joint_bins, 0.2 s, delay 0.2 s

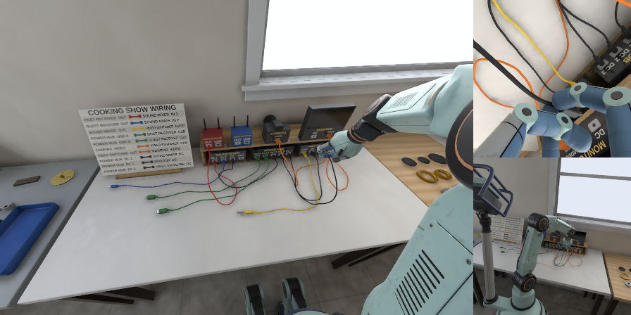R joints 33 8 104 26 46 -57, 448 -216 155, 33 5 -94, 93 16 34, 15, tips 0 28 102, 9 4 131, -8 3 130. Torso joints 164. Base. Head -8 45. Camera 61 199 596, 70 -10 -71, -14 -99 0

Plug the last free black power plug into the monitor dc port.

124 146 105 125 126 146 0 128 128 128 128 128 128 128 128 128 128 128 128 128 128 128
